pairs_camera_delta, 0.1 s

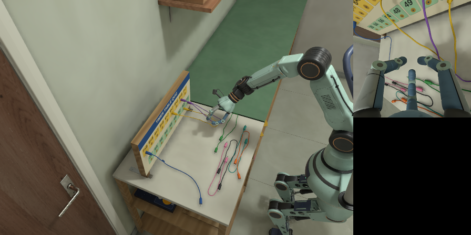R 181 7 1428, -66 66 35, 61 20 77, 28, tips 0 -22 147, 19 11 146, -19 11 147. Base. Camera 1198, -6 -68 -73

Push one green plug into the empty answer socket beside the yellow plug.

position x=+22 y=+5 z=+12 rotation rx=-2.1 ry=-5.5 rz=-7.3 grip=-1 thumb thumb_x=+0 thumb_y=-1 thumb_z=+0 index index_x=+0 index_y=+0 index_z=+0 middle middle_x=+0 middle_y=+0 middle_z=+0
